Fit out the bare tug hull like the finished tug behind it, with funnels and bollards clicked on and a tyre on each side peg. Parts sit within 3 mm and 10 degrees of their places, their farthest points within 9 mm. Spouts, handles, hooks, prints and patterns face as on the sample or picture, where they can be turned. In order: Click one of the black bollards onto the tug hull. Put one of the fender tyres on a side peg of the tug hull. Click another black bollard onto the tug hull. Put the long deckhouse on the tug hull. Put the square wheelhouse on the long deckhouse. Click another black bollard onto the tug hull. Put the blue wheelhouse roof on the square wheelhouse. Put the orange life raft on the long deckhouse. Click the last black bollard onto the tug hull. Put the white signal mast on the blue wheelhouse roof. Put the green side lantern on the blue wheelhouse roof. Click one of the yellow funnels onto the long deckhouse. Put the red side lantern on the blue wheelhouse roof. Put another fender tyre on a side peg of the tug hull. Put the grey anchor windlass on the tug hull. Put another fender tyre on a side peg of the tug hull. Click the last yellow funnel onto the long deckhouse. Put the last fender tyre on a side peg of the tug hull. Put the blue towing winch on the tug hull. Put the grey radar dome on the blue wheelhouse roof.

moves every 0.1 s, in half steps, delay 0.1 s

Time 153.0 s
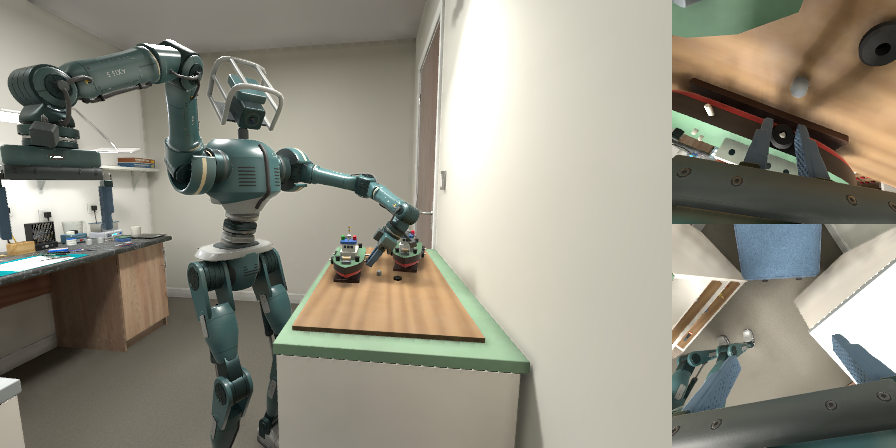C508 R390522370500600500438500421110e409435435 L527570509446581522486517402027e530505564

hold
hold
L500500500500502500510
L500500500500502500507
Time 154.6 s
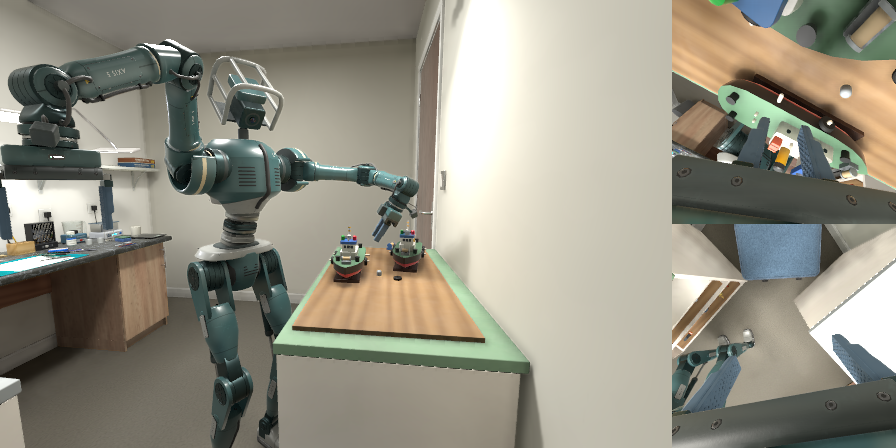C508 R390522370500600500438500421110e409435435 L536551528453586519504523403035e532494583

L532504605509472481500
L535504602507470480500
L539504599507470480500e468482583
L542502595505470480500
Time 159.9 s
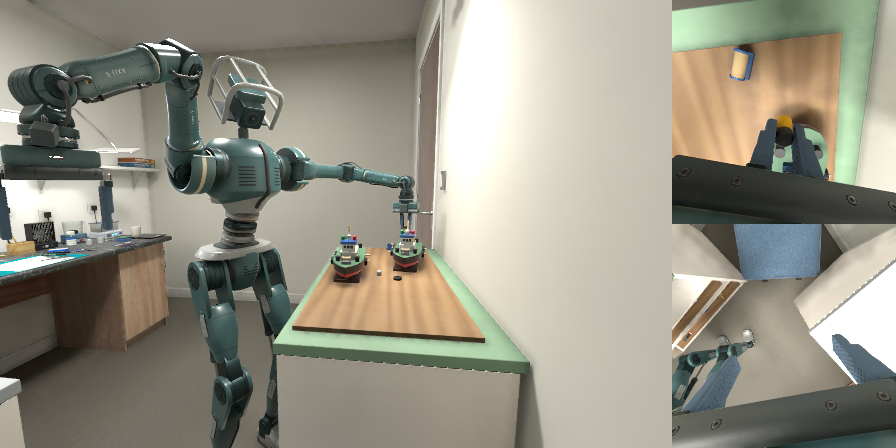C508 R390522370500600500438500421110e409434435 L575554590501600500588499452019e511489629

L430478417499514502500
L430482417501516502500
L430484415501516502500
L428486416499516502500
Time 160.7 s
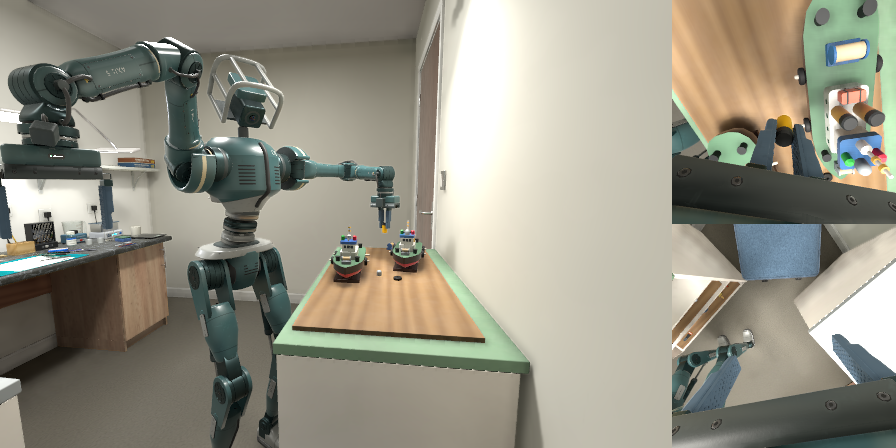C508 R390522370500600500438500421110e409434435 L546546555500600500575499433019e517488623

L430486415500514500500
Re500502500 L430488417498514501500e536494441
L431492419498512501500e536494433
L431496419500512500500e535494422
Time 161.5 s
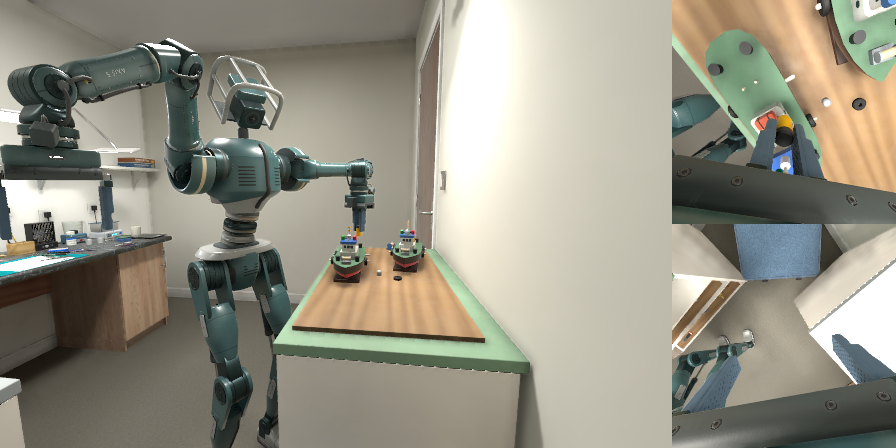C508 R390522370500600500438500421110e409434435 L518546521501600500561500421019e531488594

L492528492
L499510498
hold
hold
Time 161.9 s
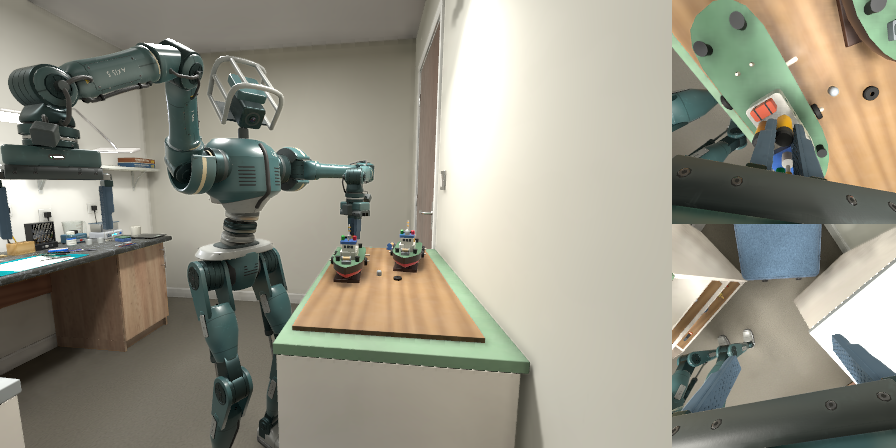C508 R390522370500600500438500421110e409434435 L516551519500600500561500421019e531490593

L502504501
L502510501
L502514501
L501514502
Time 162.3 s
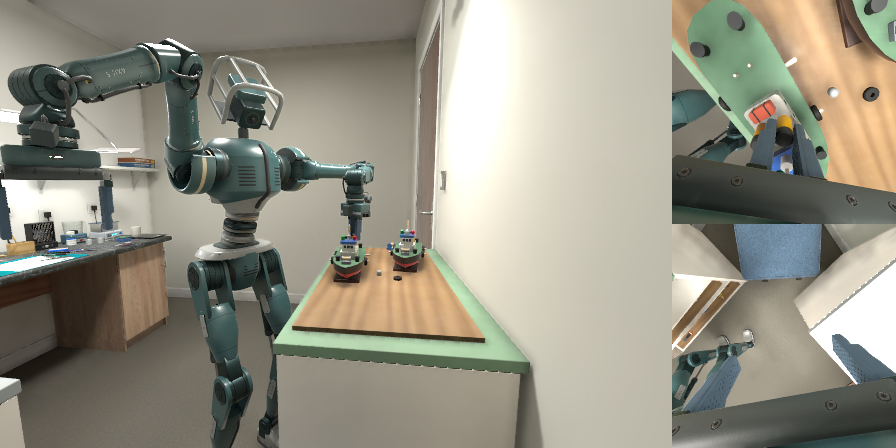C508 R390522370500600500438500421110e409434435 L517552520500600500561500421019e531490593

L498516501
L498520501
L499520502
L499526502
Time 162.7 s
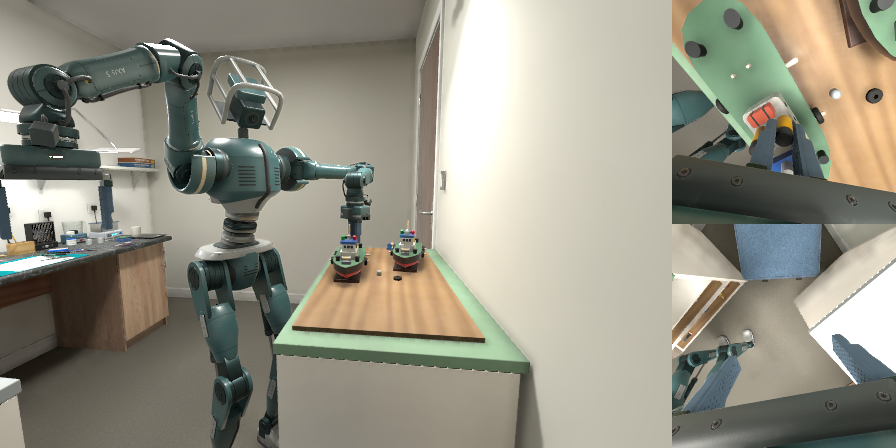C508 R390522370500600500438500421110e409434435 L516554520501600499561499421019e531491593

L499528504
L499526502
hold
hold
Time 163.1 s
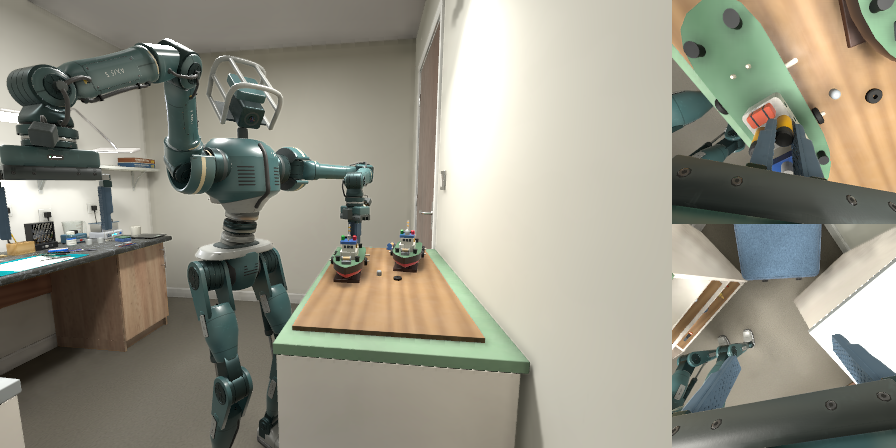C508 R390522370500600500438500421110e409434435 L516554520501600499561499421019e531491593

hold
hold
L500510500
L500498500500500500500
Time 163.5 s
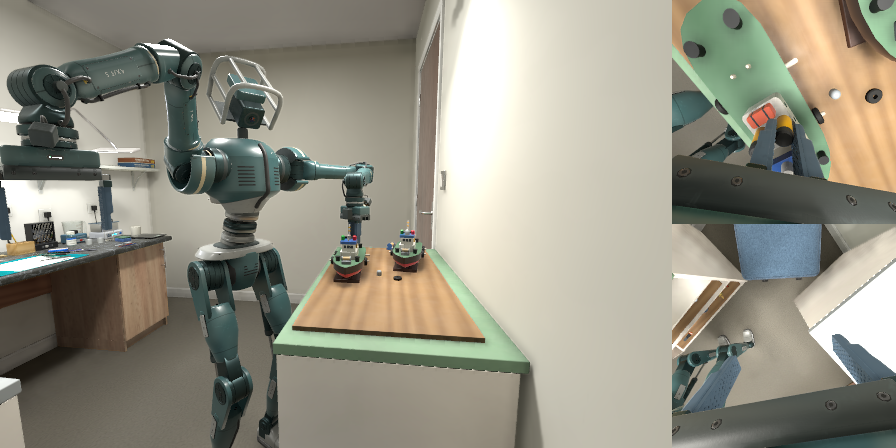C508 R390522370500600500438500421110e409435435 L516554520501600500561499421019e531492593

L500496500
hold
hold
hold
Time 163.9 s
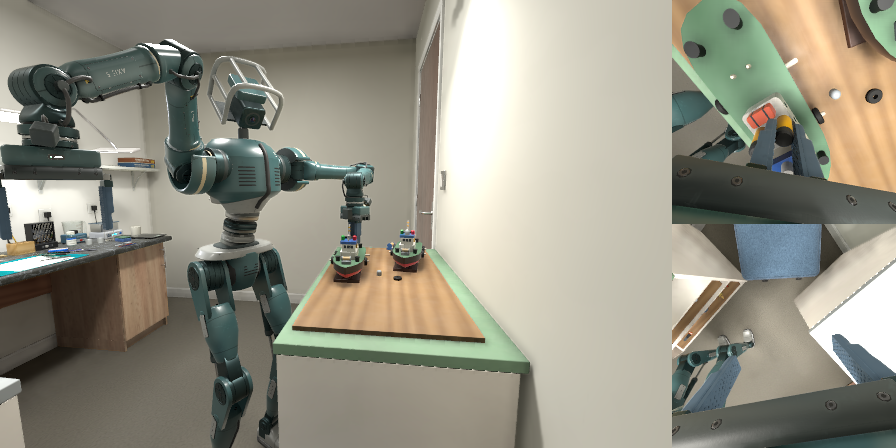C508 R390522370500600500438500421110e409435435 L516554520501600499561499421019e531492593

hold
L500496500500500500510
L500496500500500500507
hold
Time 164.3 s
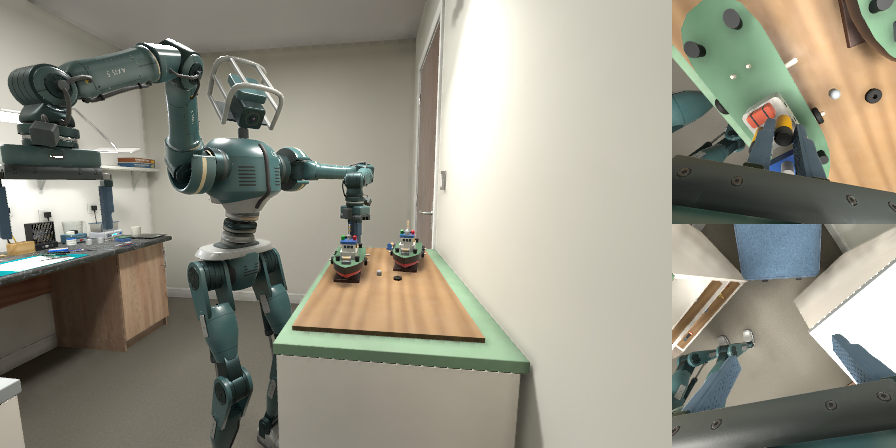C508 R390522370500600500438500421110e409434435 L517554520501600499561499421026e531491593

L500500500
L500500500500500500508
L500486500
L502466499
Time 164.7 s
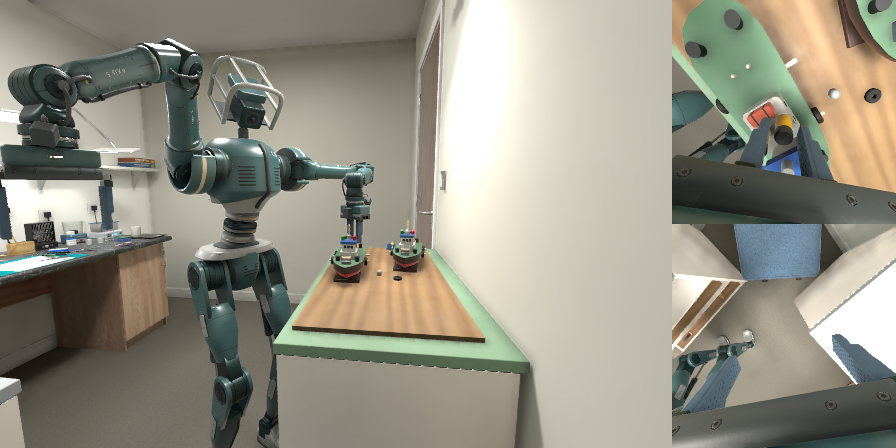C508 R390522370500600500438500421110e409434435 L516553520501600499561499421034e531491593

L517452487505500495500e506474482
L540452473511498487509e509468454
L563472458522498475500e512474412
L577502448534496464500e509482384
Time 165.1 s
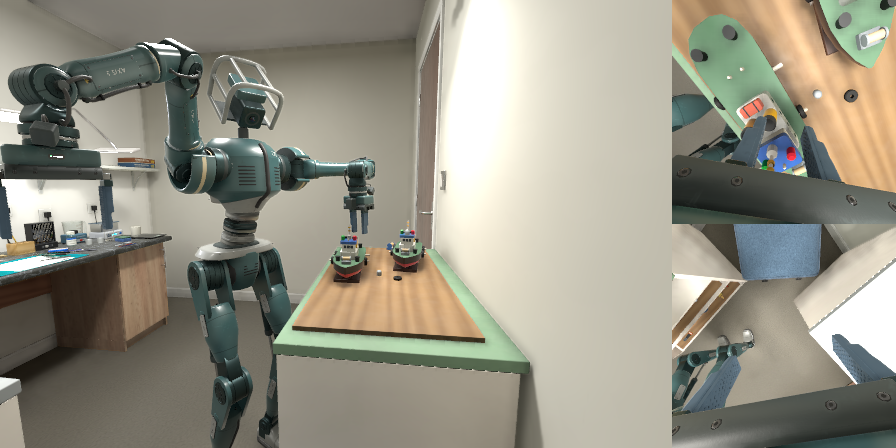C508 R390522370500600500438500421110e409434435 L524544515510599507562500421043e532485584

Re500502500 L581524446540496454500
L578534450541496452500
L569538457539496452500
L563548463537496453500
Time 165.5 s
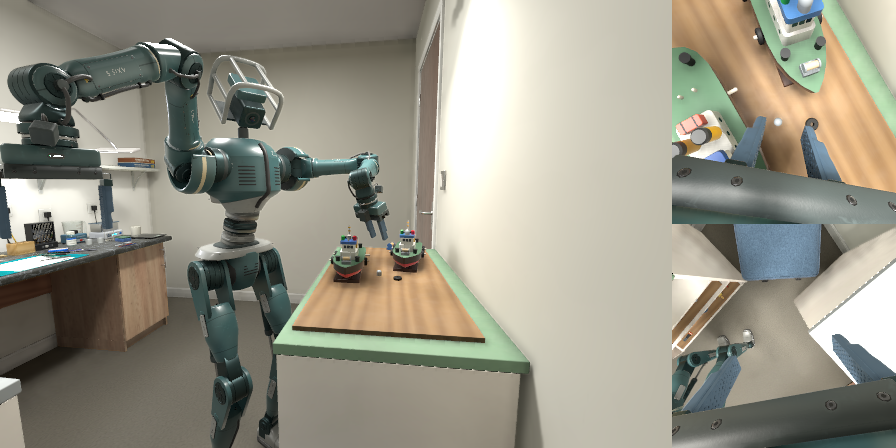C508 R390522370500600500438500421110e409434435 L540550505539585536565502424043e530485557

L555552465536498455500
L548558469532498458500
L537566476528500464500
L526574483523500469500
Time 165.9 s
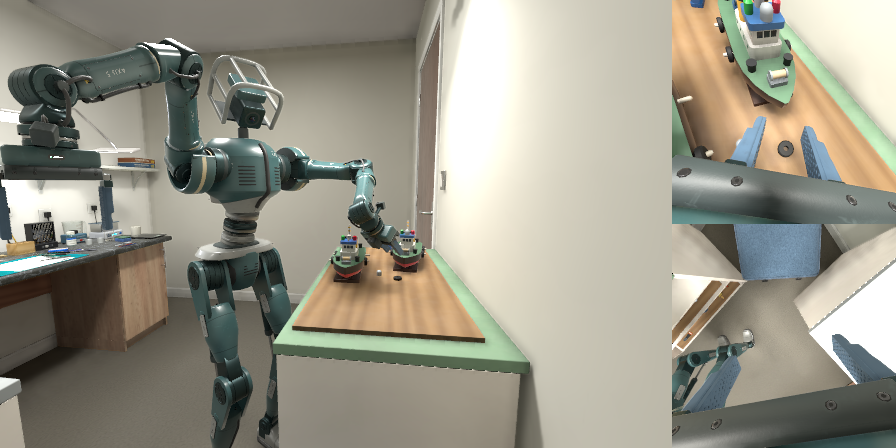C508 R390522370500600500438500421110e409434435 L549559498557563553567501426043e524492539

L516572490515500479500
L507560496506502490500
L502540499
hold
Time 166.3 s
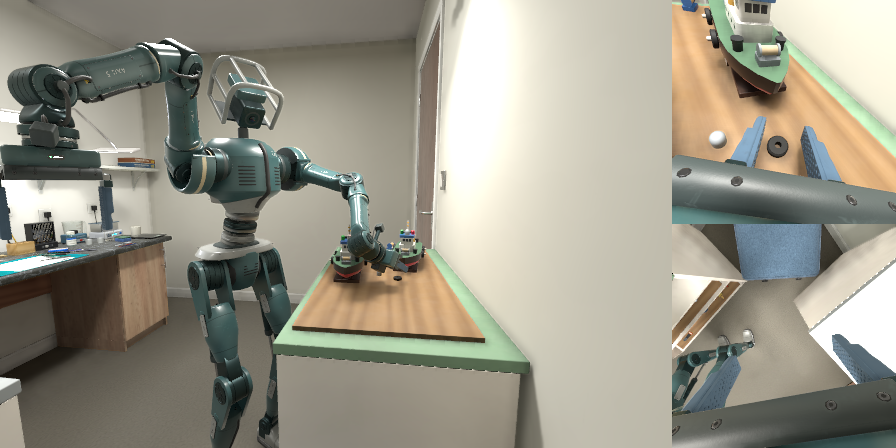C508 R390522370500600500438500421110e409434435 L552573497564550559568500426043e514505528

hold
L500502500
hold
L500508500
L498518501
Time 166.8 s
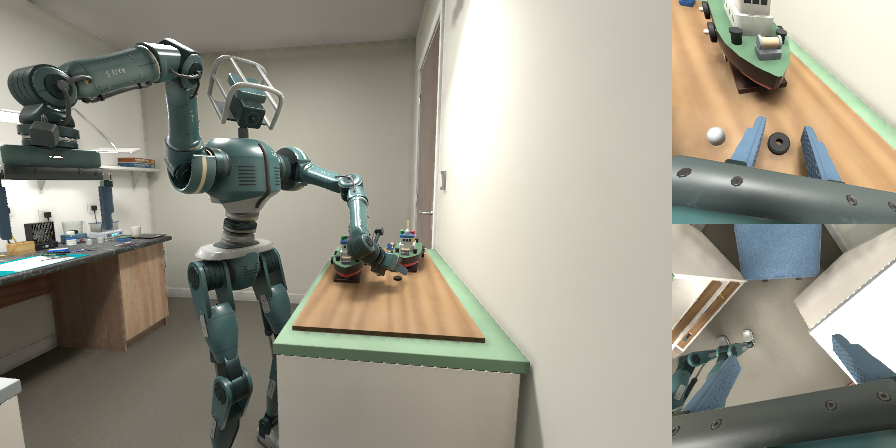C508 R390522370500600500438500421110e409434435 L552574497564550558567500426043e513507528

L498522499
L499518498
L500512500
hold
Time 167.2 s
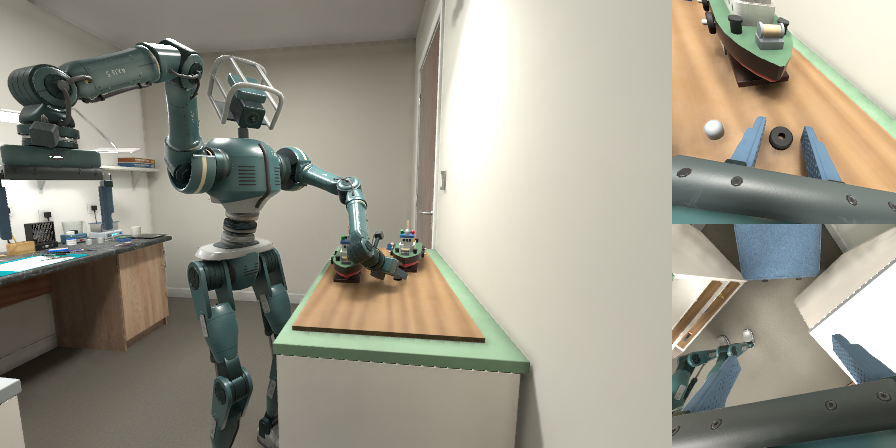C508 R390522370500600500438500421110e409434435 L552578496564550558567500426043e512509527

hold
L500500500500500500460
L500500500500500500460
L500500500500500500460
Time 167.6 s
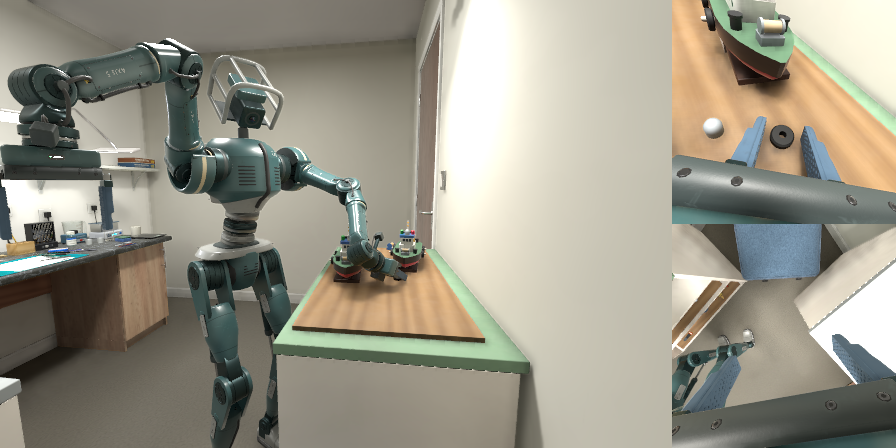C508 R390522370500600500438500421110e409434435 L552578497564550558567500426033e511510527

L500500500500500500467
hold
hold
hold
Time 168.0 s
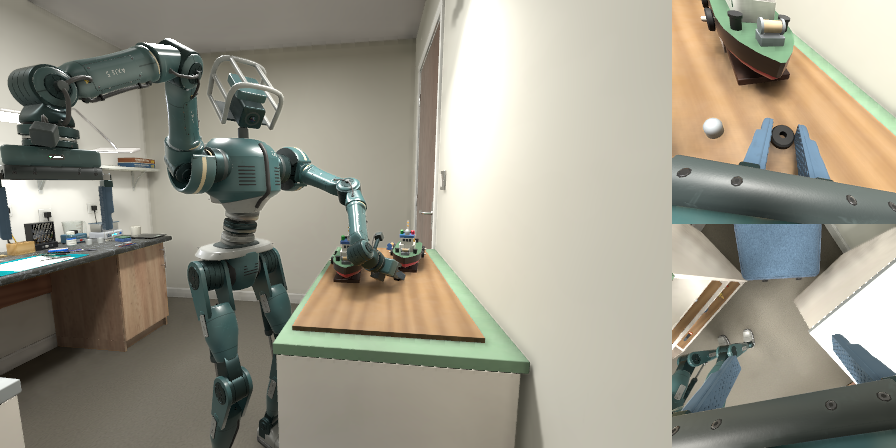C508 R390522370500600500438500421110e409434435 L552578497564550558567500426027e511510527

hold
L498480507501500504500
L494462516505498511500
L488460534509498533500
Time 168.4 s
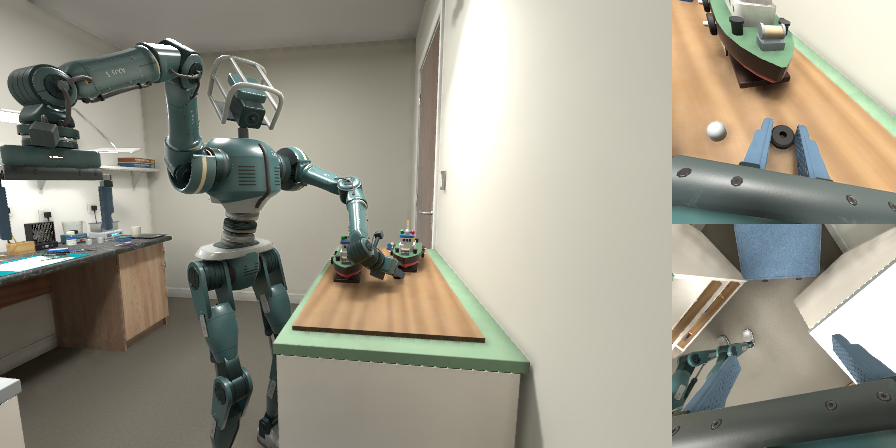C508 R390522370500600500438500421110e409434435 L551574498562551559567503426027e514506529

L481472546514498554500
L480482551515498564500
L480490549512500567500
L479494547508502568500
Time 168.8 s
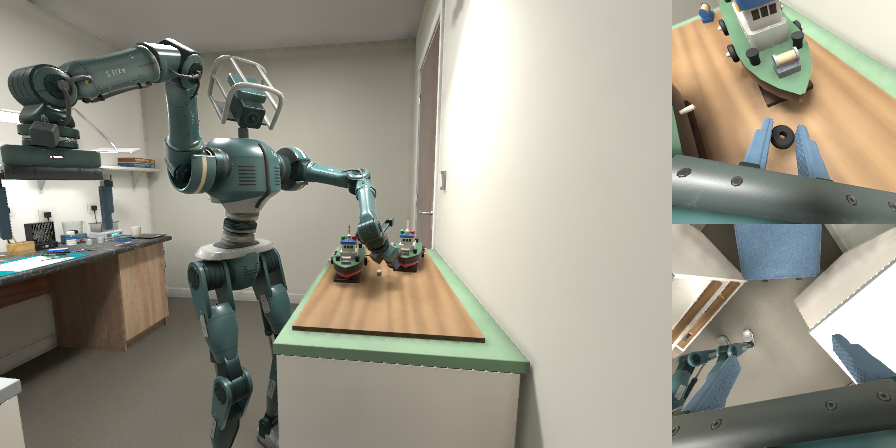C508 R390522370500600500438500421110e409434435 L547570508536567564558537428027e523500540

L481494544504504569500e525480541
L482496542499504568500e521480540
L482496542495506567500e520492551
L481496544491506567500
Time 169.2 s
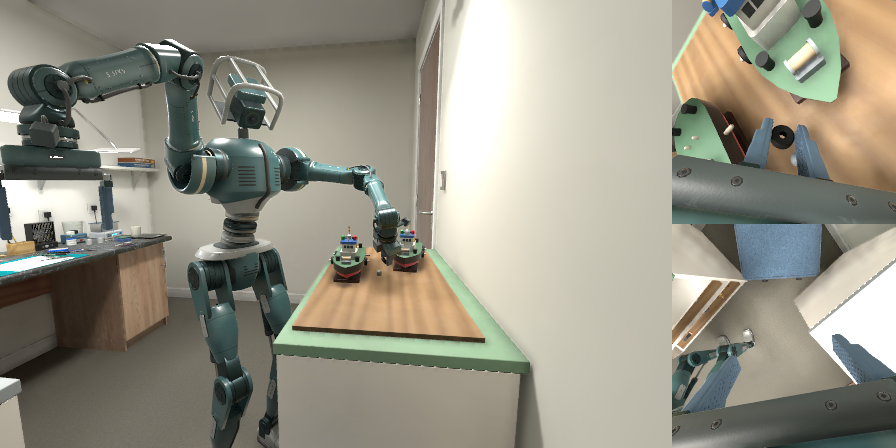C508 R390522370500600500438500421110e409434435 L543569517502577563530560426027e528497549

L481496546486508566500
L480494549482508565500
L478496549481508563500e510506561
L476506544482506550500e508502545
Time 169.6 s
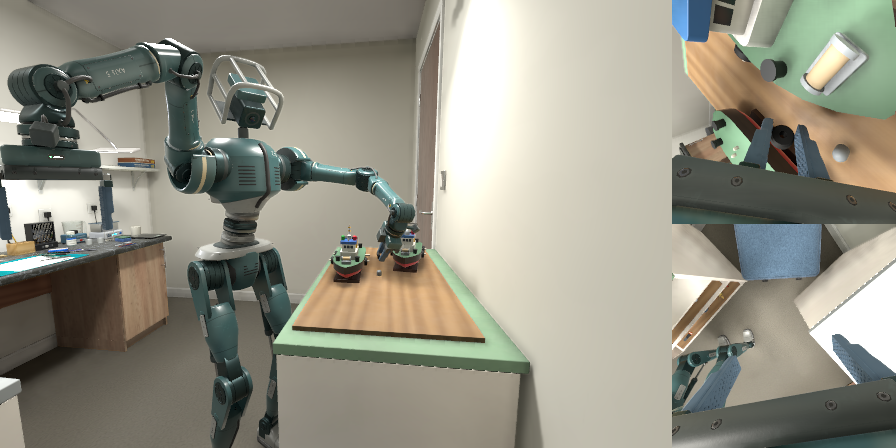C508 R390522370500600500438500421110e409434435 L539568527468578554497557418027e531498562

L478514533486502535500e506504530
L484512519492500519500e503506518
hold
hold
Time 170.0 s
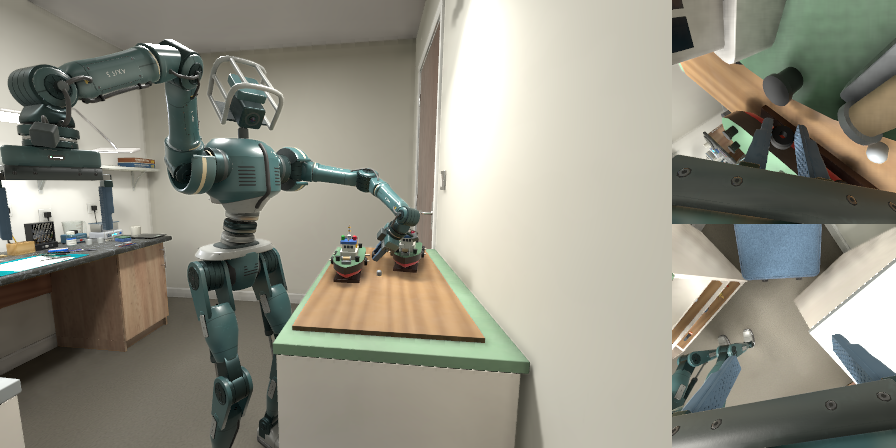C508 R390522370500600500438500421110e409435435 L536570531456575549488550414027e531499567

hold
L496502501499502498500
L492502502
L488500503
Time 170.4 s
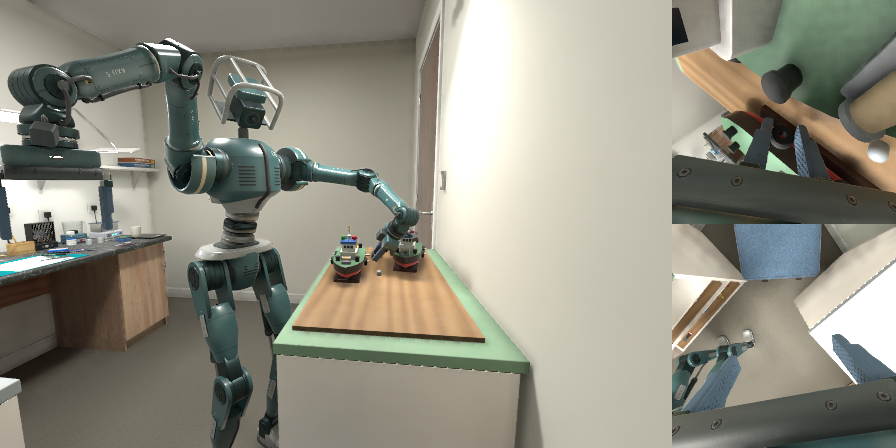C508 R390522370500600500438500421110e409434435 L535570532457575550487549414027e532499567

L486500502
L480500501
L476500502
L484500502
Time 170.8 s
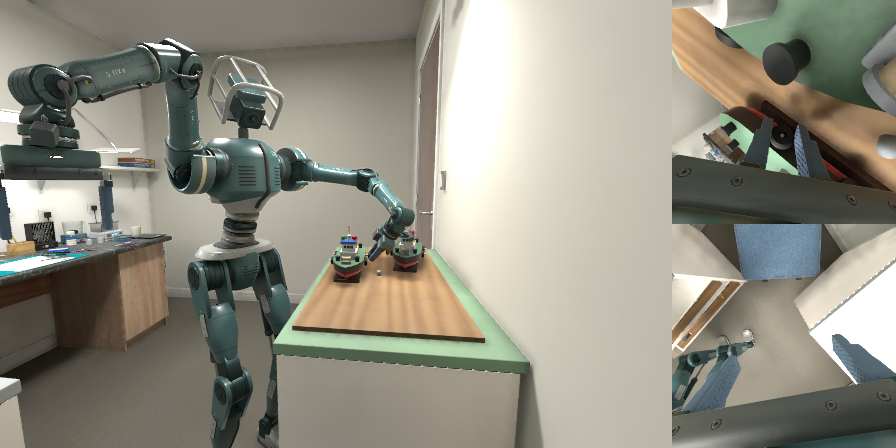C508 R390522370500600500438500421110e409434435 L531570532457575550487550414027e532499569

hold
hold
L500500500500500500510
L500500500500500500507
hold
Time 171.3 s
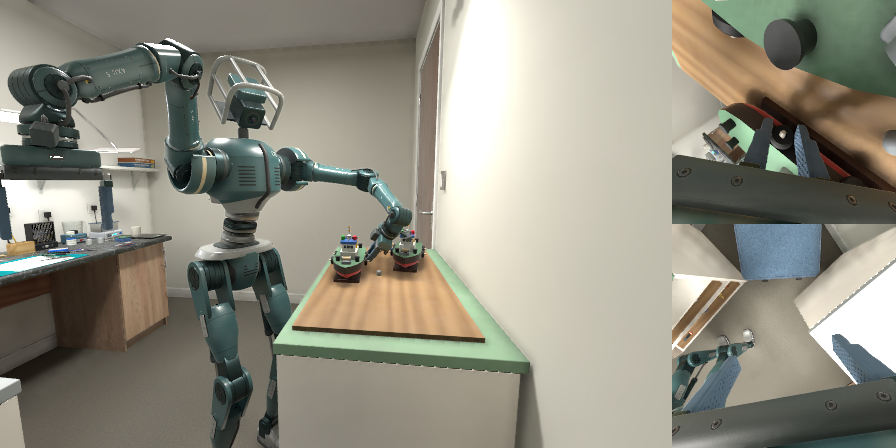C508 R390522370500600500438500421110e409434435 L530570532457575550487549414032e532498570

hold
L502496499500500500508
L508482490
L516462481
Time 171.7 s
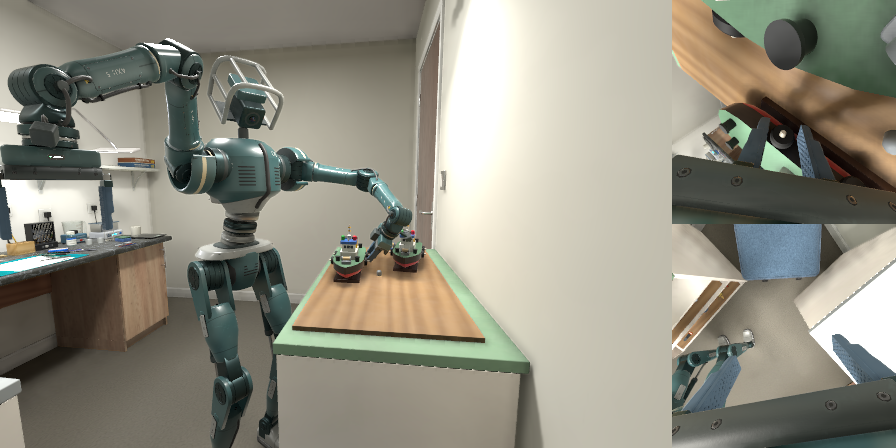C508 R390522370500600500438500421110e409434435 L530570532457575550487550414038e532498570

L516434481499500498500e504462491
L511414495499498496500e506432507
L516420529497490490500e503422543
L525438562494482485503
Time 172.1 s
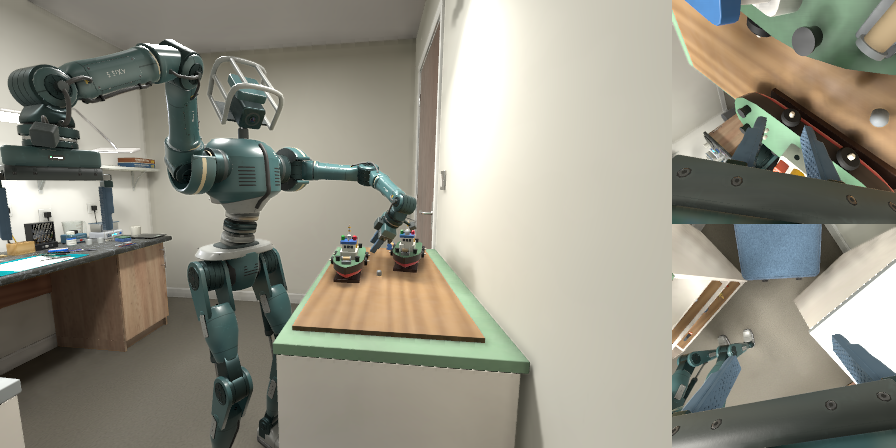C508 R390522370500600500438500421110e409434435 L533555530458577549490549414042e533486572

L531470585491476482500
L535494594491472480500
L537508594490472478500
L536514590490472478500
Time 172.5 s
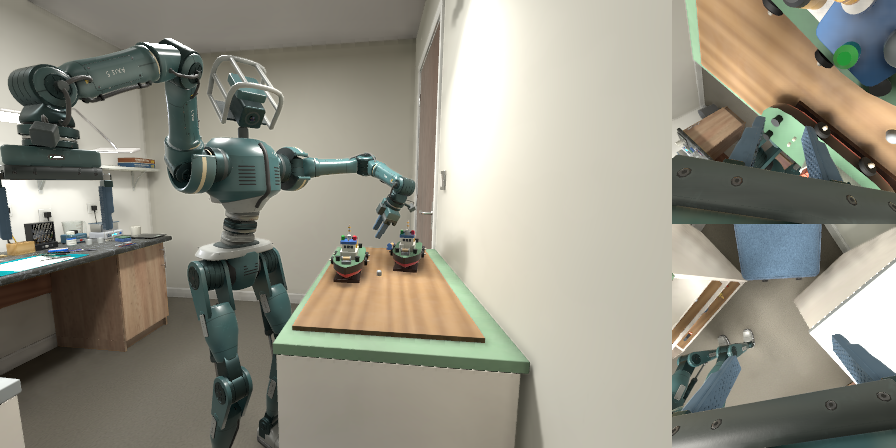C508 R390522370500600500438500421110e409434435 L540550548462585536512543411045e530482596

L533516586491470480500
L532518583489468482500
L534518580487468483500
L534518580487470483500
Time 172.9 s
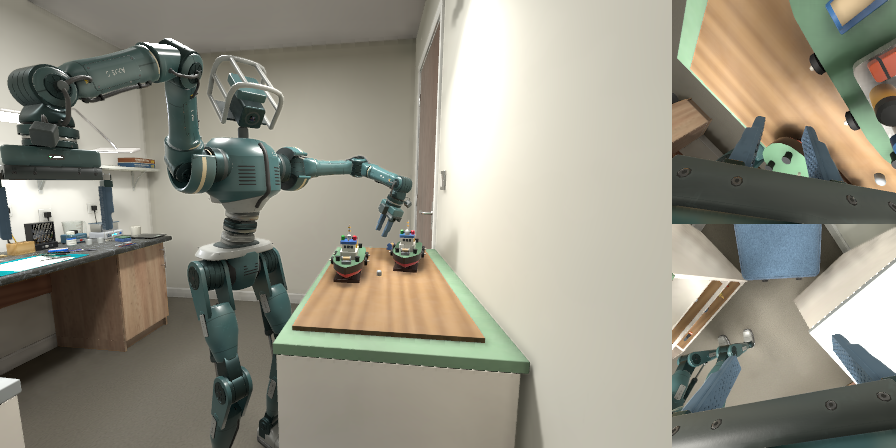C508 R390522370500600500438500421110e409434435 L547553566468593521538532413045e522484616

L532518581488470485500
L532518583488468485500
L535518584486468485500
L535518586486468487500
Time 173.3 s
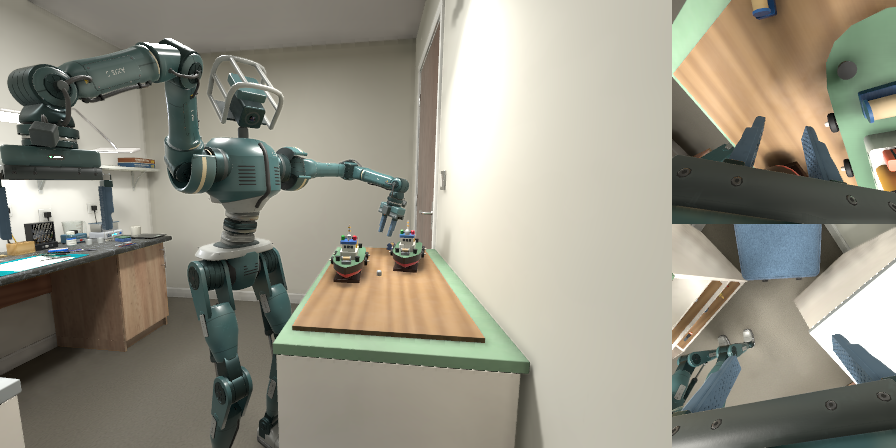C508 R390522370500600500438500421110e409434435 L554557583476597505560519422045e511487630

L537520592485468490500
L539522593485468490500
L537526592485470491500e472510520
L533534584488474493500e484510510
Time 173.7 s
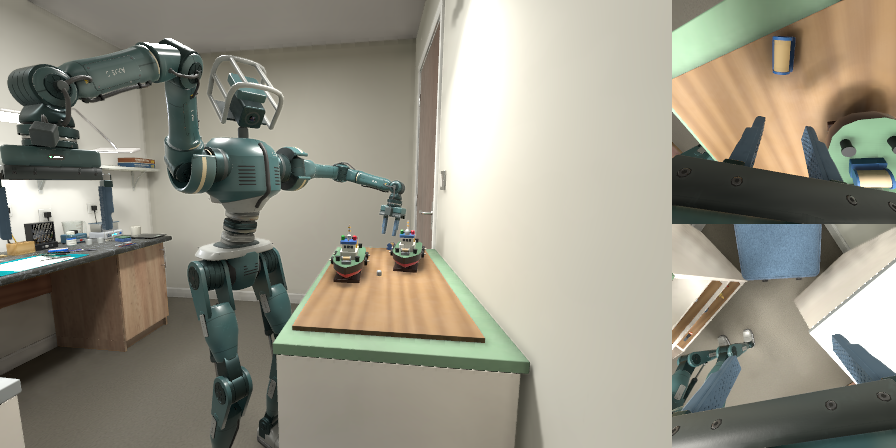C508 R390522370500600500438500421110e409434435 L562562602485598489578505438045e503489637

L525540562493482496500e498506499
L516538535495490497500
L507524513
L501510504
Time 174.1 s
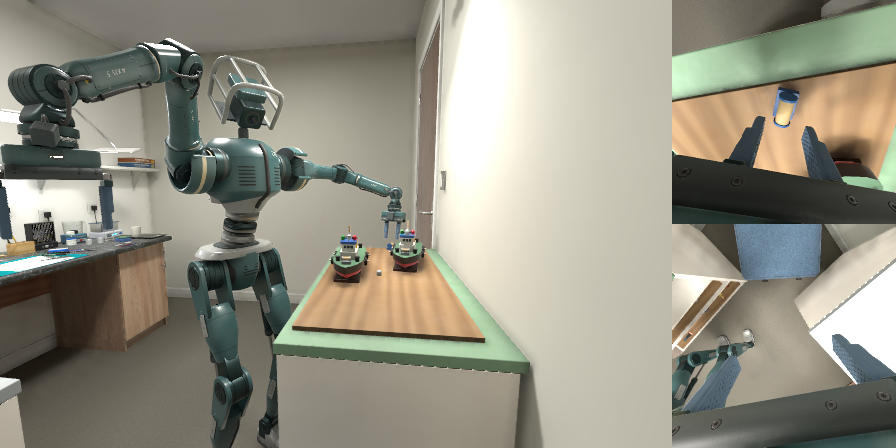C508 R390522370500600500438500421110e409434435 L567569614489598481585500447045e504490636

hold
hold
L500514500
L500530500
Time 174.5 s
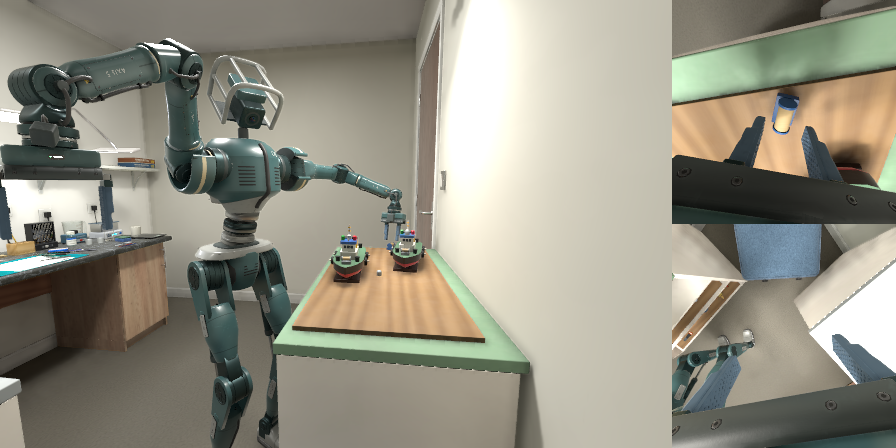C508 R390522370500600500438500421110e409434435 L567570614489598482585500447045e504490636

L498538501
L499538502
L501530502
L500520500
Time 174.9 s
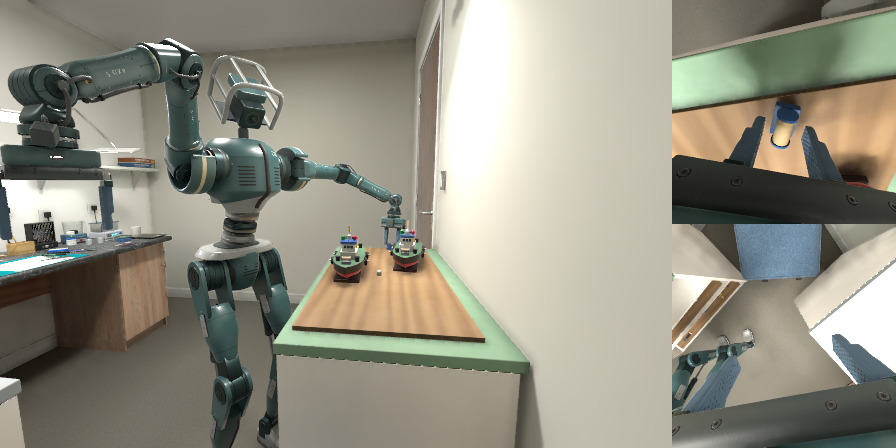C508 R390522370500600500438500421110e409434435 L567578614489598482585500447045e507490634

hold
L500502500
hold
L500502500500500500460
L500502500500500500460
